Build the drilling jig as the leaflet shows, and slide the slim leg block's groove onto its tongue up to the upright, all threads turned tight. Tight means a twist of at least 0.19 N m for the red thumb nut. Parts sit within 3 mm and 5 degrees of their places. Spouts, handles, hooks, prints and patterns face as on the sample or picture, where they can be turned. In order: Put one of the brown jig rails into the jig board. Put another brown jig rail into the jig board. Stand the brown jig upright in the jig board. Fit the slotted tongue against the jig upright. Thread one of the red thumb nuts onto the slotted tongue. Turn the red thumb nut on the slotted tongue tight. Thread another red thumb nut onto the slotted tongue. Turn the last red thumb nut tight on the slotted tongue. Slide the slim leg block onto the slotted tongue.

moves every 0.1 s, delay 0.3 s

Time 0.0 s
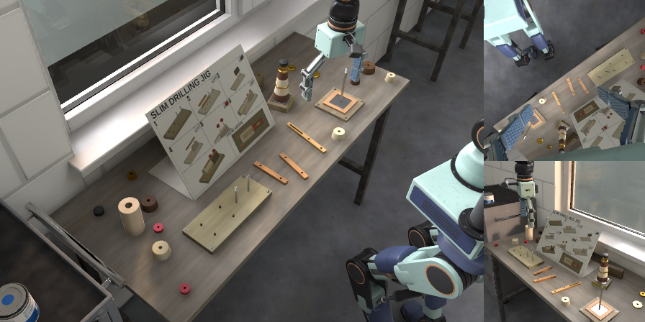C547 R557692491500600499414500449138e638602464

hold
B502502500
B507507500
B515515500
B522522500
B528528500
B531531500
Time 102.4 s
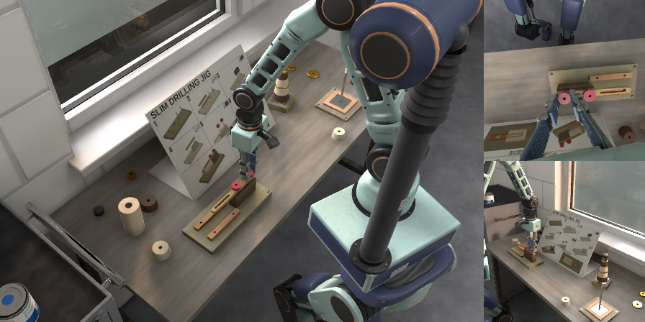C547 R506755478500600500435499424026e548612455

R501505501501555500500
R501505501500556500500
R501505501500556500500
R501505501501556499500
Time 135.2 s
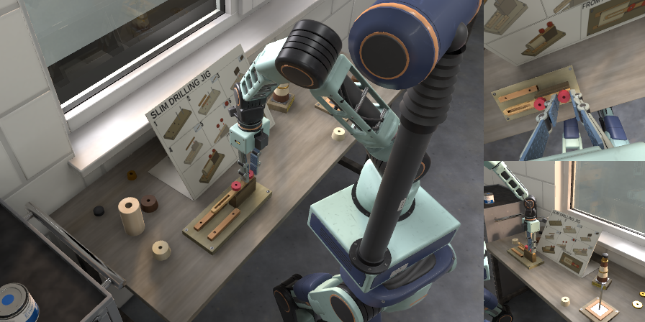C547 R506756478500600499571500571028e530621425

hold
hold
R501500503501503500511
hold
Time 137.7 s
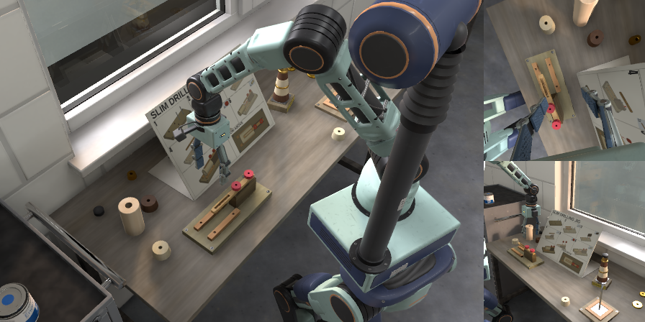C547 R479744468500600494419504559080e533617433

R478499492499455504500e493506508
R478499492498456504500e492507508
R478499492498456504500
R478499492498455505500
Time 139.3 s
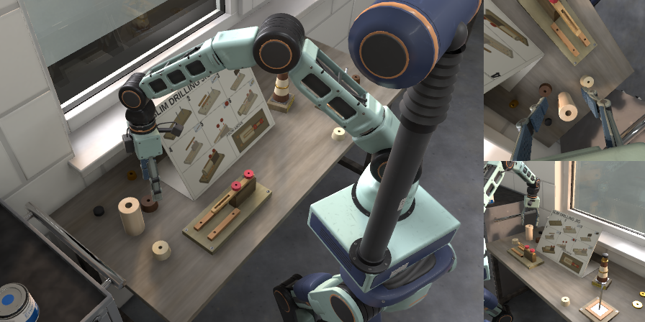C547 R440742454500599486554488417080e518635453

R479499492498457507500
R483503493499465506500
R489510496499479504500
R495512497499490502500
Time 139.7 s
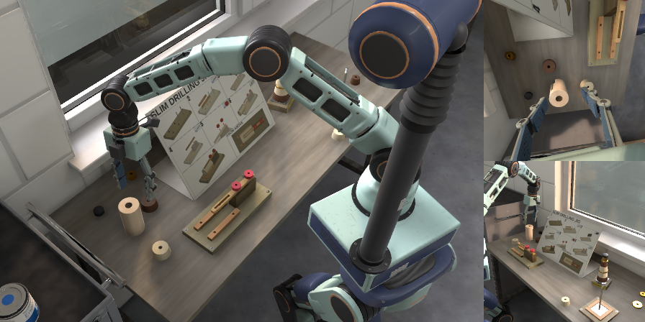C547 R430741450500599484595495469080e513644457

R499510499
R500507500
R500504500
R500502500
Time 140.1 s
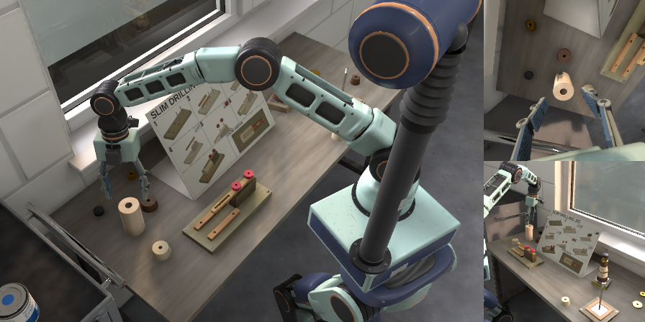C547 R426745449500598482600499498080e510649458

hold
hold
R500500500
hold
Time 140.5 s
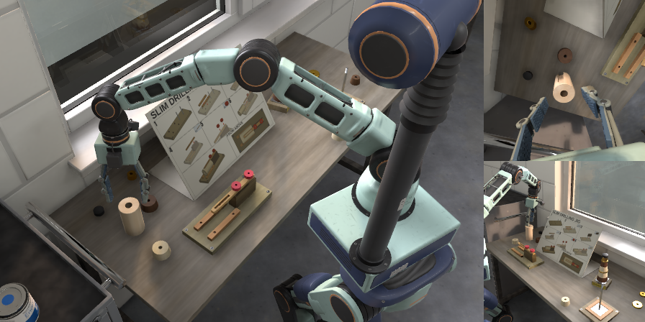C547 R426747449500598482600500497080e510649458

R500504499
R500512497500499500500
R500520497500498500500
R500525498
R500525499
R500524500
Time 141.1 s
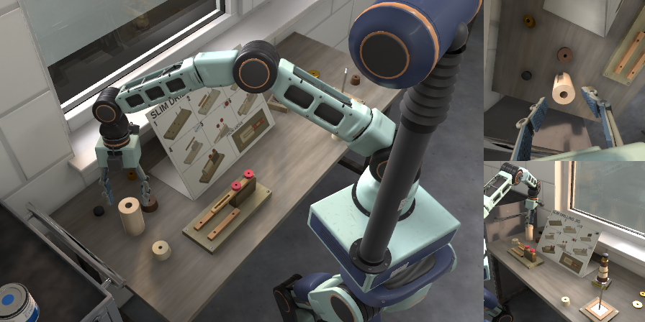C547 R426751448500598482600500499080e509651458

R500519500
R499512500
R500506500
R500503501
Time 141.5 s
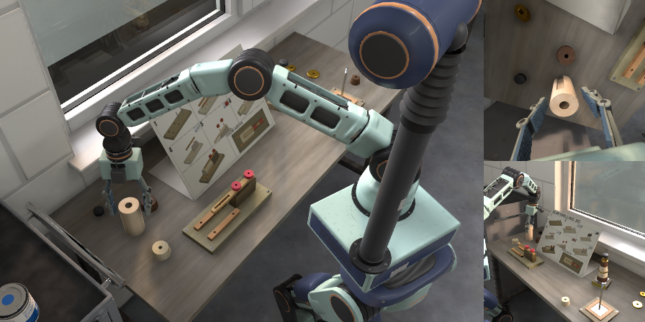C547 R426761448500598482600500499080e507656458

R500502501
hold
hold
hold
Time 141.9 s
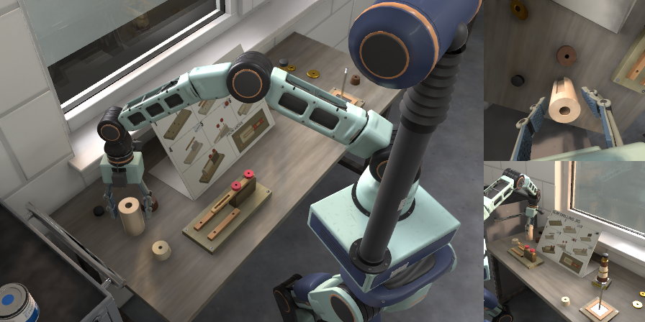C547 R426763448500598482600500499080e506657458

R500500500500500500467
hold
hold
hold
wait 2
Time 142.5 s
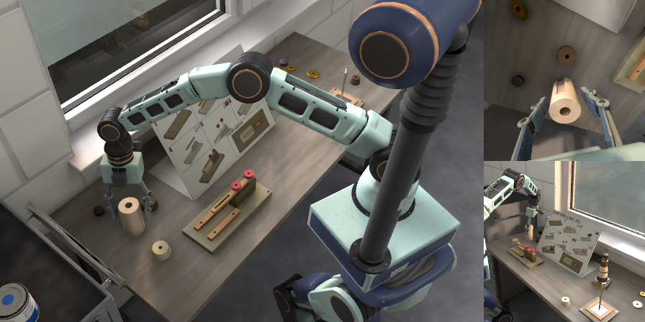C547 R426763448500598482600500499066e506658458

hold
hold
hold
hold
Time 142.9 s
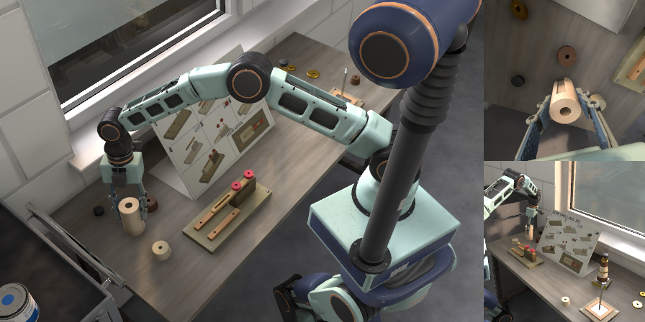C547 R426763448500598482600500499055e506658458

R500497500
R500494500500501500500
R500493500500506500500
R500495500500513500500
R500497499500524501500
R502499499500532500500
R502498500500535500490
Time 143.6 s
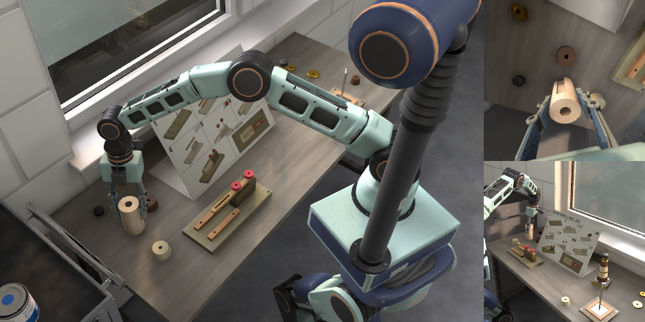C547 R426762448499598482600500493055e507655458

R501499500500536500500
R501499500500536500500e503485480
R500499500501535500500
R500499499501528500500
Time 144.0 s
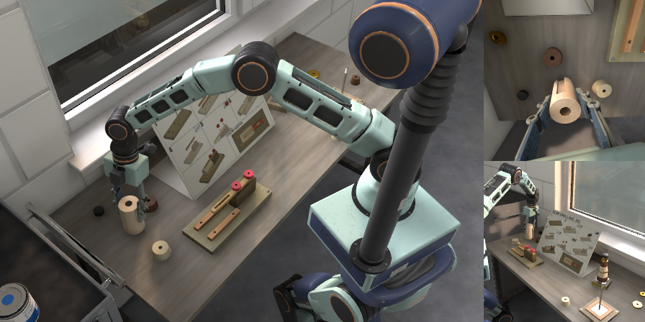C547 R427761448492598484589500454055e509649456

R501500499500518500500
R500502500500509500500
R500505500
R500506500
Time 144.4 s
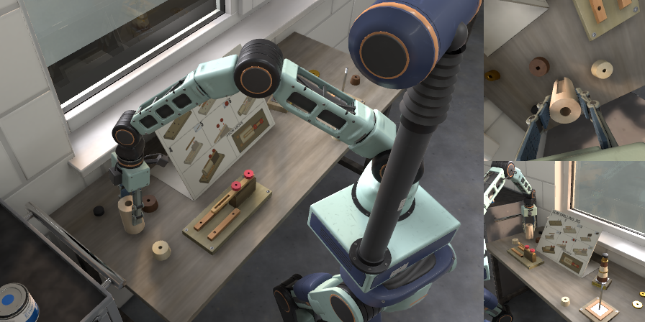C547 R427761447486598491556500417055e510644447

R500505501500500500525
R500502500
hold
hold
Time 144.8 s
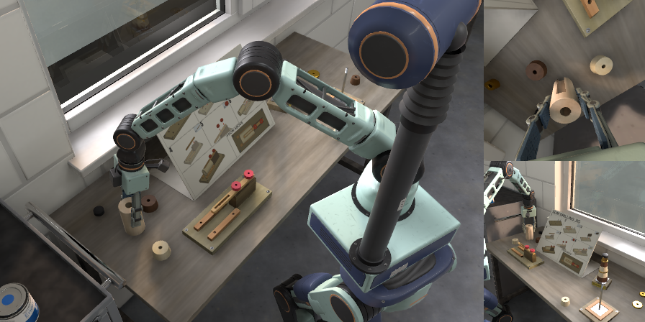C547 R427763447485599492549500413055e510645446

hold
hold
hold
hold
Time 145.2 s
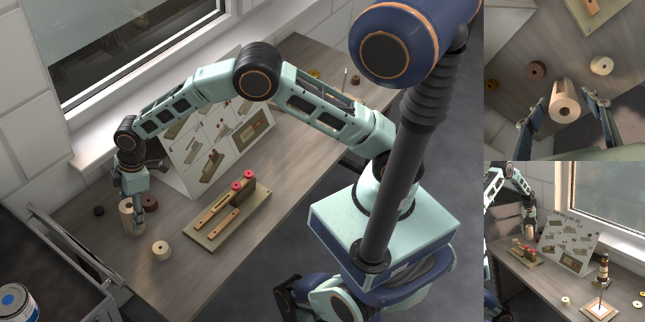C547 R427764447485599492549500413080e509645446

R500500500497500504500
R501501500495500509500
R501501501491499515500
R502502500488499520500
R502502501487500522500
R502501500487500522500
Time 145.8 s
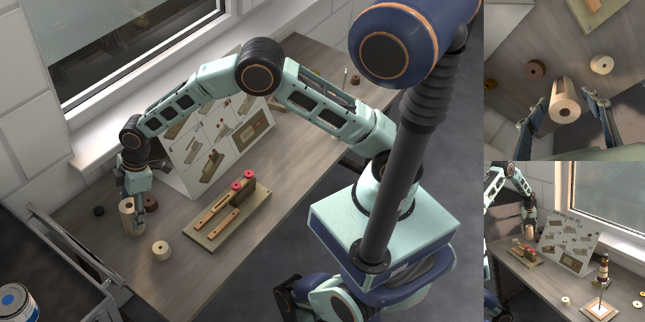C547 R427764447476596487549500413080e513641454

R501500500489499519500
R500498501491500514500
R499498499494500509500
R499499499497500506500
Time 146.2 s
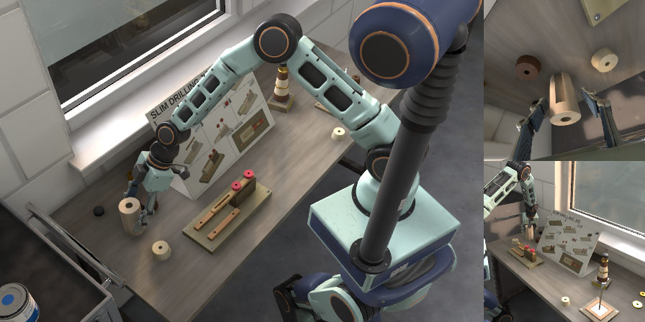C547 R428765448448581471549500413080e526647484

R500500500498499503500
hold
R500500500499500501500
hold
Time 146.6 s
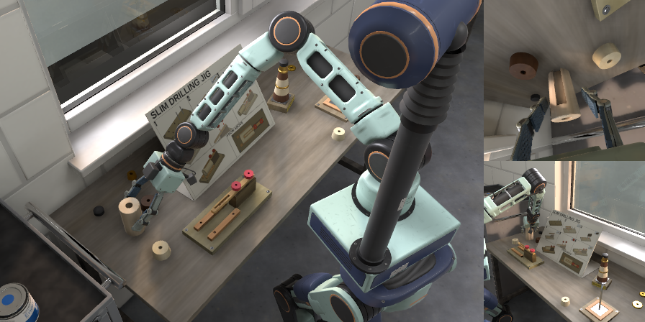C547 R428764448439572466549501413080e531655495

hold
hold
R500501500500500500467
hold
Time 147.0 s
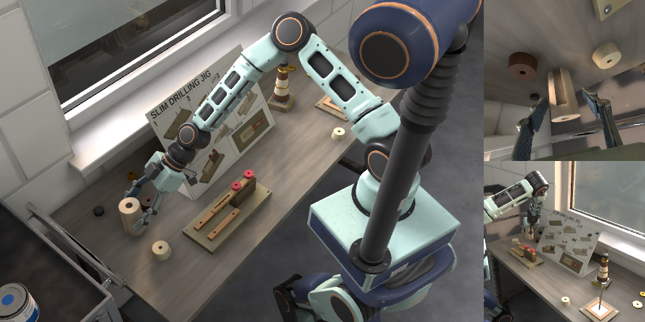C547 R428764448438570465549500413080e532656496

hold
hold
hold
R500500500
